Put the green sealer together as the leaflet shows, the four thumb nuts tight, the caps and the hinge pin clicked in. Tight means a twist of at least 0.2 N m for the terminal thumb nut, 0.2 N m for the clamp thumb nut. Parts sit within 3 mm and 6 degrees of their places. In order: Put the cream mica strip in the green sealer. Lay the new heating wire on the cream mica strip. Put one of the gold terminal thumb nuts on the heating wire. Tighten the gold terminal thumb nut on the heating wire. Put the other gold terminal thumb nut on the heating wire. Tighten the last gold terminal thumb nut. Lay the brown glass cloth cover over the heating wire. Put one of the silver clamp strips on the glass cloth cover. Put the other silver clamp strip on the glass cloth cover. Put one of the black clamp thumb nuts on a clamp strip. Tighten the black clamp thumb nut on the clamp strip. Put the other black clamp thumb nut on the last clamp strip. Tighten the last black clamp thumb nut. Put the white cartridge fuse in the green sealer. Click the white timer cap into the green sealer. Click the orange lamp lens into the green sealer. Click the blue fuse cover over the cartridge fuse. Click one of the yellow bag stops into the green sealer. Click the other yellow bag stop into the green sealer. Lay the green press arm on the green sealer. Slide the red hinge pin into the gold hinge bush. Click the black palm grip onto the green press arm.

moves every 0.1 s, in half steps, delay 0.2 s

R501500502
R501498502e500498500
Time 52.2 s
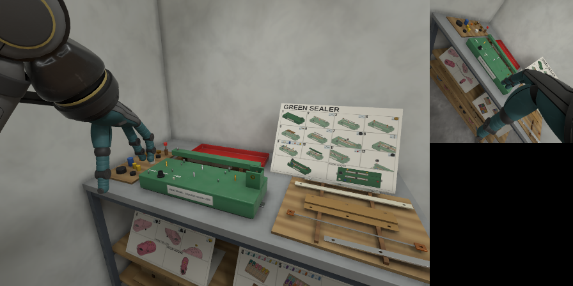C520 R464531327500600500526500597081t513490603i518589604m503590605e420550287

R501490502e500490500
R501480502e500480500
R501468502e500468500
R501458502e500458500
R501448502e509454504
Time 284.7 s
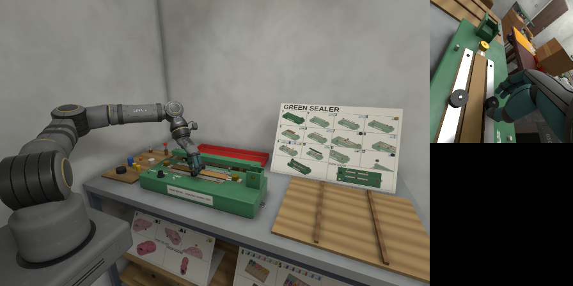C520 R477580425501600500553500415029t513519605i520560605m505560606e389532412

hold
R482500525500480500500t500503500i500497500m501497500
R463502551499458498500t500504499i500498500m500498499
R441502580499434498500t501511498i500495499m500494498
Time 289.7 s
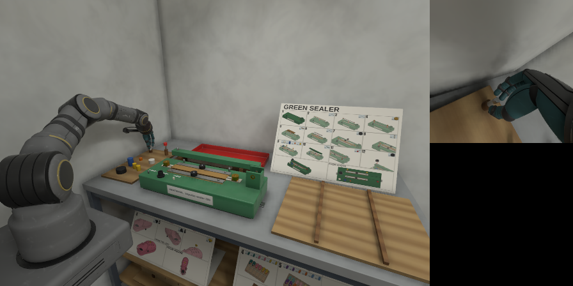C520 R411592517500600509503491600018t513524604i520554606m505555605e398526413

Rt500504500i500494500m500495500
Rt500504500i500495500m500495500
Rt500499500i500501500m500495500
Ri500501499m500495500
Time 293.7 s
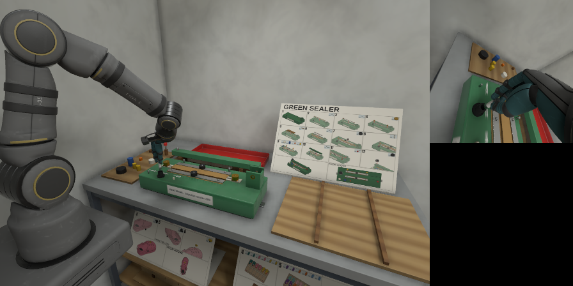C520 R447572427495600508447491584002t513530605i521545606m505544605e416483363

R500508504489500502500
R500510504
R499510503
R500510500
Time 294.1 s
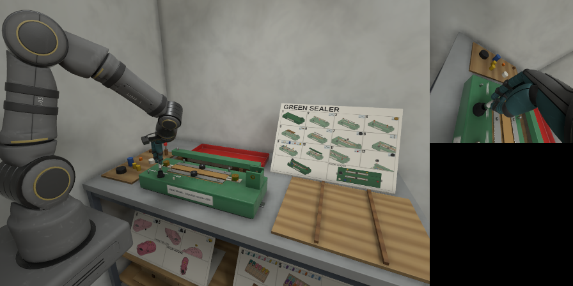C520 R447573427495600505447493585002t513530605i521545606m505544605e416483364

R500510500
R502510499
R503510501
hold
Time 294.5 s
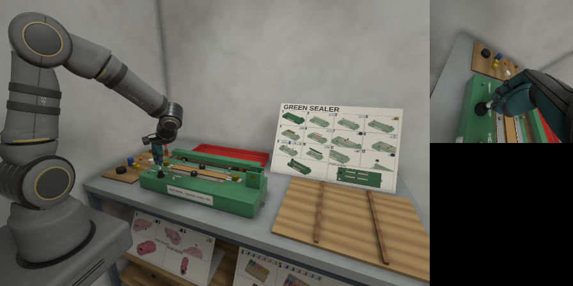C520 R446575428495600503447495585002t513530605i521545606m505544605e417483366

R501504502
hold
hold
hold
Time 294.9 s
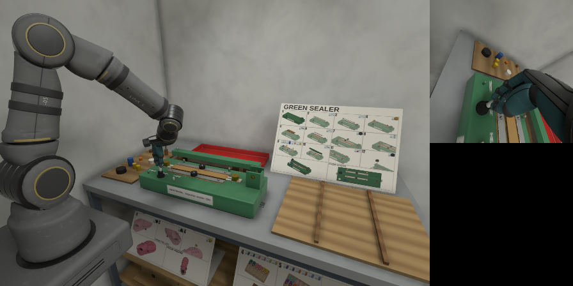C520 R447576428495600503447495585002t513530605i521545606m505544605e417484367

R502508499
R502516499
R502522499
R500522500
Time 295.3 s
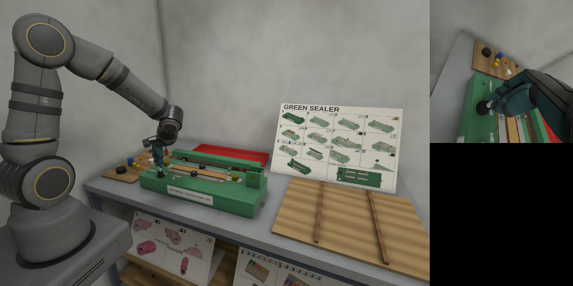C520 R447577428495600503447495585002t513530605i521545606m505544605e417484367

R500516500
hold
hold
Rt502506498
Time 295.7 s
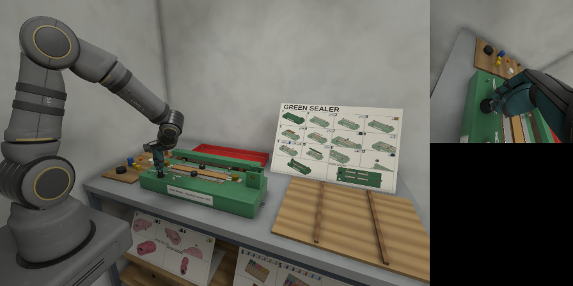C520 R447580428495600503447495585002t513530605i520544605m505544604e418484369

Rt502507498i498494498
Rt502508498
R501502502t501504499i499497499
R501500502t500499500i500500499
Ri500501500m500501500
Rt500498500i500502500m500502500
Rt500498500i500502500m500503500
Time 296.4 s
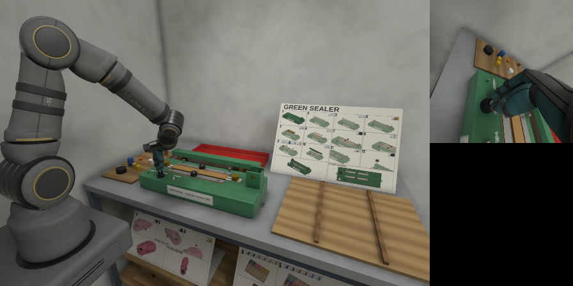C520 R447580428495600503447495585003t512530605i520545606m505544604e419484369

Rt500497500i500503500m500504500
R502496499t500496500i500507500m500506501
R502494499t500498500i500506500m500506501
R502484499
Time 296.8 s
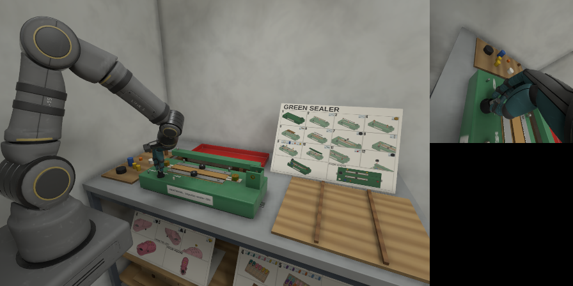C520 R447580428495600503447495585009t512527605i521548606m505548604e419484369

R501468502
R501464502
R501472502
hold
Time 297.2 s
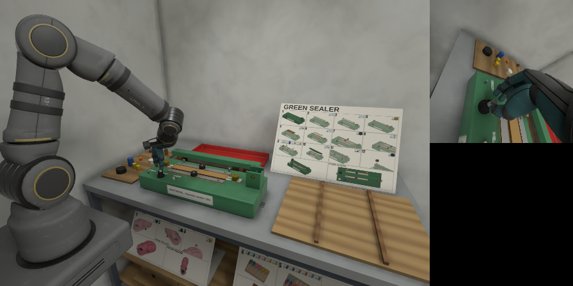C520 R447577428495600503447495585016t512525605i521553605m505553605e418484367

hold
hold
R489496528t500498500i499502500m500503500
R474494558t500492500i499508500m500508500
R458504593t500489500i500511500m500511500
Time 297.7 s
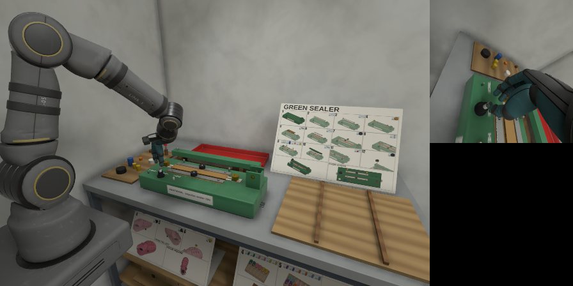C520 R447574428495600503447495585016t512525605i521553605m505553605e417483366

R448518614502498499500i500509500
R445528625e495528576
R442532631
R440534632503500498500
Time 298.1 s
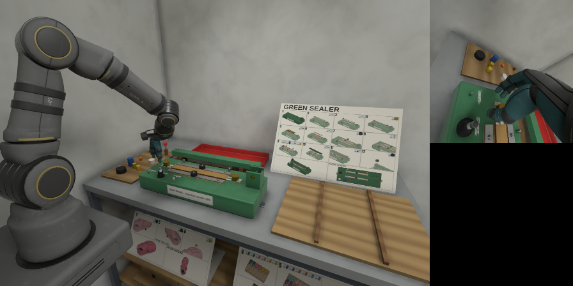C520 R441575440495600503447495584034t512516605i520563606m505563605e417485371

R440536632
R442536631502500496500
R444536628
R450534610503498498500
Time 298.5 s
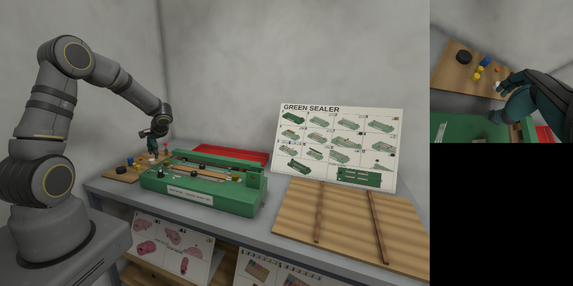C520 R432580461496600503446495584038t512514605i520565606m505564605e416491385

R460534585
R476524552
hold
hold
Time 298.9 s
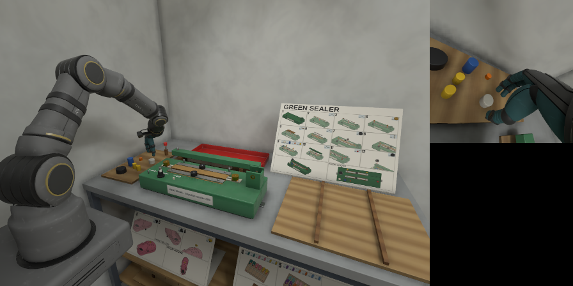C520 R423586480497600503445495584038t512514605i520565606m505564605e415500397

hold
hold
hold
hold
R502498499
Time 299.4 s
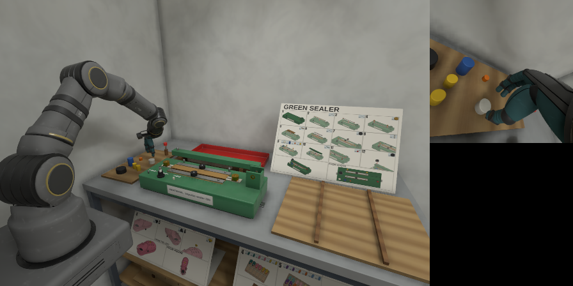C520 R422588484497600505445495584038t512514605i520565606m505564605e415503399

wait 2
R501518497
R499538498
R499552498
R502550499500502500500
R502534499
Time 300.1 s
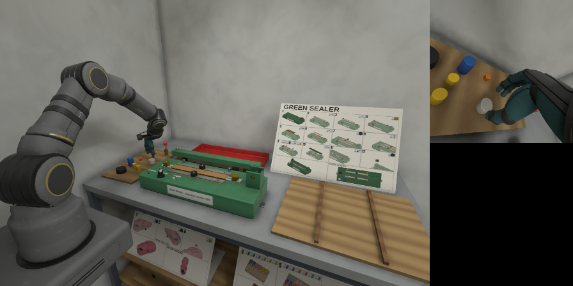C520 R422590483497600505445495583038t512514605i520565606m505564605e415503400

hold
hold
hold
hold
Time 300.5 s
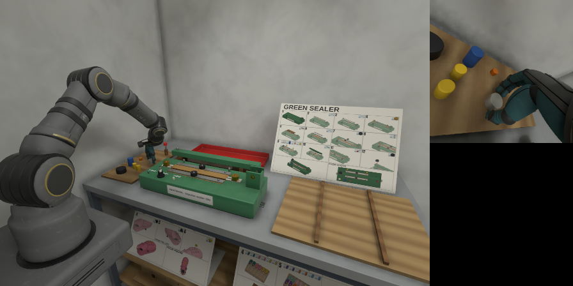C520 R422597483497600504446495584038t512514605i520565606m505564605e416506402

Rt501506500i500495500m500495500
hold
Ri500494500m500495500
Rt500505500i500494500m500495500
Rt500504500i500494500m500495500
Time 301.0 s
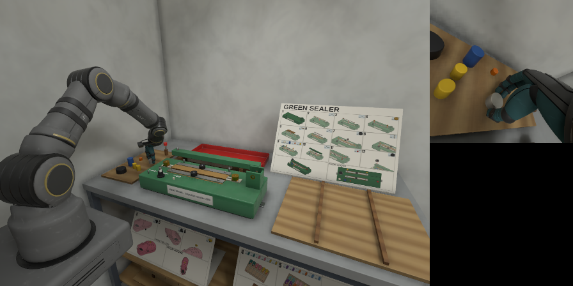C520 R422597483497600505446495584030t513518605i520560606m505560605e416506402

Rt500504500i500494500m500495500
Rt500499500i500499500
Rt500506499i499497499m500498499
Rt501512497i499495498m500496498
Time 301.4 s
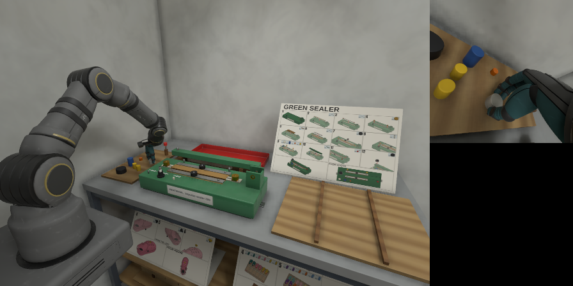C520 R422597483497600505446495584023t513520605i520556606m505556606e416506402

Rt501517496i499493498m500495498
R504490488500498500500t501515496m500495498
R507470470t501515496i499492498m500494498
R516454441500494500500
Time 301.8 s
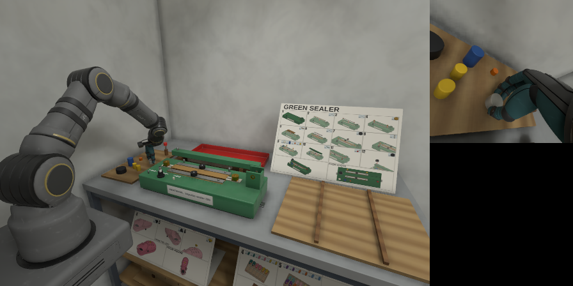C520 R422597483497600505446495584022t513522605i520556606m505555605e416506402

R524448413500492500500i499491498e497440441
R529450391500490500500
R531450378498490501500
R532450375498490501500
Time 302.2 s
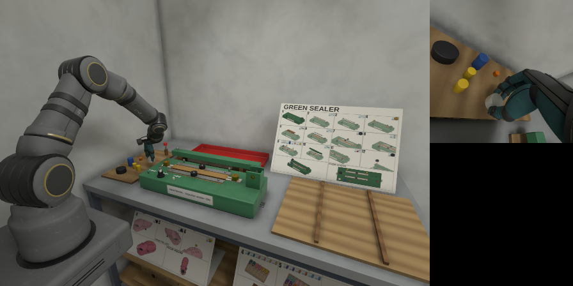C520 R424590474497600505443494582021t512522605i520556606m505555605e416500396

R532450375498488501500
R532452375498488501500
R532452375497488499500
R527468387497490499500
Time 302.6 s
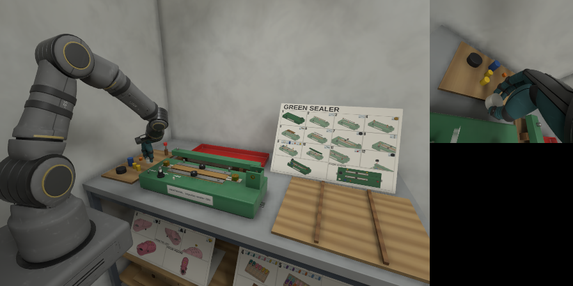C520 R429582453497600505439494579021t512522605i521556606m505555605e416490382

R523492411497492499500
R515512444498494501500t503514496
R508514471
hold
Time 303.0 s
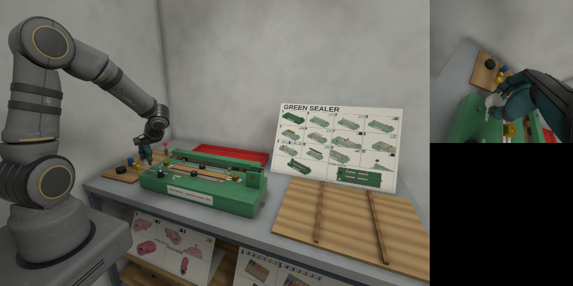C520 R433578436497600505435495575021t512522605i521556606m505555605e415484369

hold
hold
hold
R502504503
R500508504
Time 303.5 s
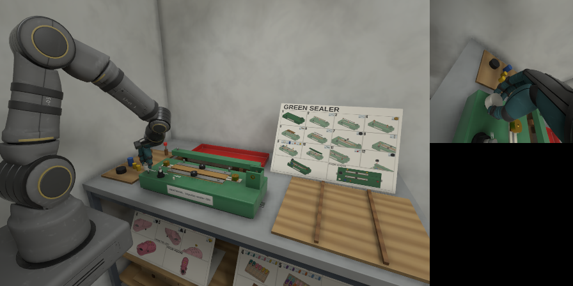C520 R434579434497600504434495575021t513522604i521556606m505555605e416484369

R500512504
R502512503
R501510502
R501510502
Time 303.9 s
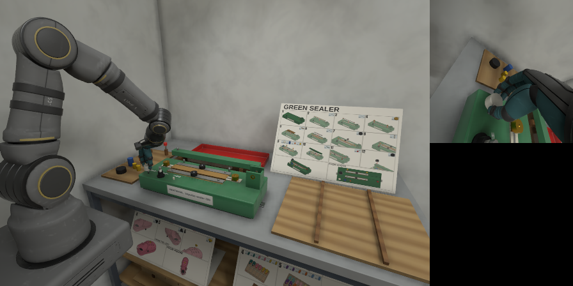C520 R434580434497600504434495575021t513522604i521556606m505555605e416484370

R500510500
R500512500
R502512499
R503512501
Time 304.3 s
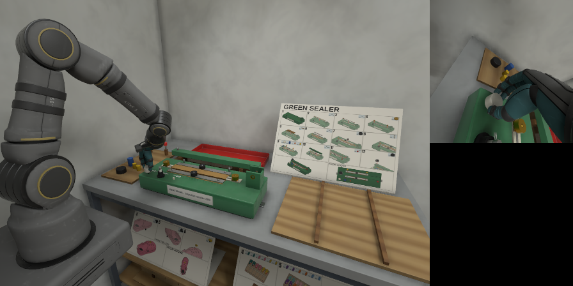C520 R434582434497600504434495575021t514522605i521556606m505555605e416485371

hold
R501504502
hold
hold
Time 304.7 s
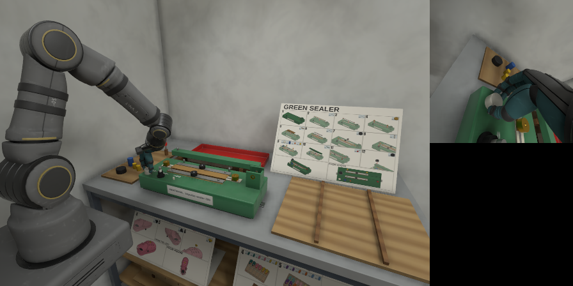C520 R434584434497600504434495575021t514522604i521556606m505555605e417485372

hold
hold
hold
R501502502
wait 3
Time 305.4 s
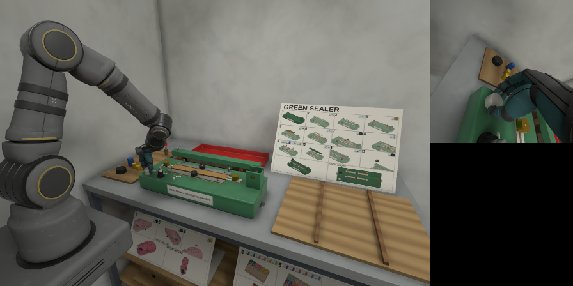C520 R434584434497600504434495575021t514522605i521556606m505555605e417485372

Rt500507499i499495499m500497499
Rt499500500i500499500m500500501
Rt500499500i500501500m500501500
Rt500499500i500502500m500502500
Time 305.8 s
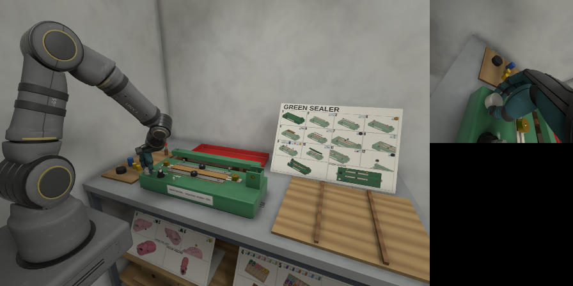C520 R434584434497600504434495575022t514521605i521556606m505555605e417485372

Rt500499500i500503500m500503500
Rt500498500i500503500m500503500
hold
R500498500i500503500
Rt499500500i499501500m500501500
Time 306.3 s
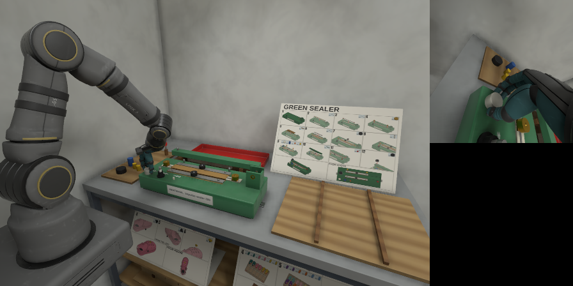C520 R434584434497600504434495575027t514519605i521559606m505558606e417485373

Rt499501500
Ri499499500
R500498500
R502490499i500499500
R502476499i500499499
R502472499
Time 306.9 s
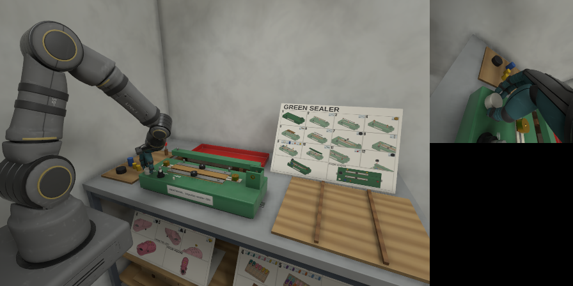C520 R434584434497600504434495575029t513519605i520560606m505560606e417485372

hold
hold
hold
hold
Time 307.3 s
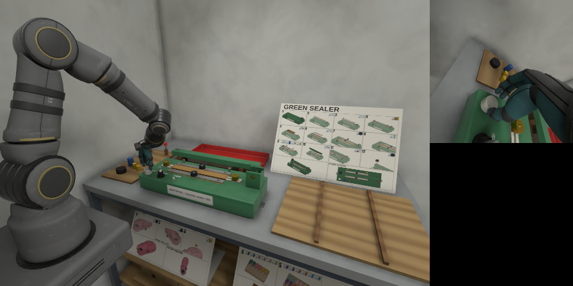C520 R434580434497600504434495575028t513519605i520559605m505560606e416484370

Rt500506499i500495500m500494499
Ri500490500
R500502500t500506500m500494500
Ri500495500m500495500
R502504499t500503500i500498500m500496500
